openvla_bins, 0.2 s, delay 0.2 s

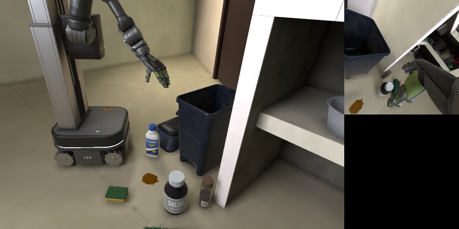R -66 -148 898, -5 87 50, 91 25 -34, 83, tips 16 -2 113, 25 100 110, 7 102 114, -11 102 110, -29 98 91. Camera 934, 4 -87 -49

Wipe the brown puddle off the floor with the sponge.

111 162 132 127 151 141 255 128 128 128 128 128 128 128 128 128 128 128 128 128 128 128
